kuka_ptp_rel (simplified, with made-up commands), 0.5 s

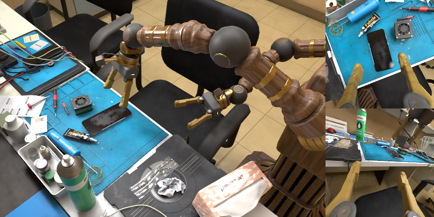R joints 68 -7 82 85 157 -28 -86, 415 316 17, 40 91 -9, 91 -41 0, 92. L joints 131 19 4 62 137 63 86, 588 468 101, 7 41 -91, 99 -17 0, 89. Torso joints 190. Camera 26 848 783, 45 -49 -75, -72 -69 2

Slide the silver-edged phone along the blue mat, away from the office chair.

END
